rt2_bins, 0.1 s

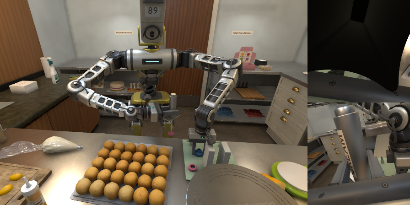R 369 91 189, -9 100 0, 100 9 0, 33. L 484 194 23, 0 0 -100, -17 -99 0, 39. Base. Camera 1041 -57 560, -90 6 -44, 7 100 0

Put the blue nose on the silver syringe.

0 128 128 128 128 128 128 255 128 128 132 128 128 128 255 128 128 128
